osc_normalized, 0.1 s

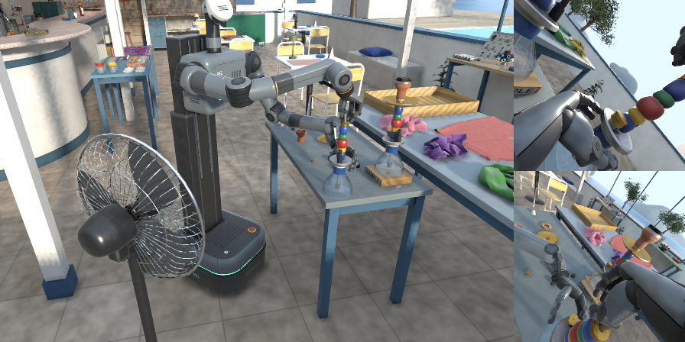R 656 74 1021, -7 2 -100, 32 95 0, 14, tips 19 32 123, 25 63 124, 6 63 124, -13 40 66. L 648 81 839, 7 -99 -9, -99 -8 12, 76, tips 17 -1 124, 28 -93 125, 6 -93 125, -17 -92 121. Base. Camera 1142 -1258 1492, -51 73 -45, 83 56 -1

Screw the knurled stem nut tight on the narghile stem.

[0.000, 0.000, 0.000, -0.001, -0.002, -0.202, 1.00, 0.004, 0.025, -0.012, -0.001, -0.016, -0.006, 0.000, -0.016, -0.007, 0.000, 0.000, 0.000, 0.000, 0.000, 0.000, 0.000, 0.000, 0.000, -0.57, 0.000, 0.000, 0.000, 0.000, 0.007, -0.002, 0.000, 0.000, 0.000, 0.000, 0.000, 0.000, 0.000, 0.000, 0.000]
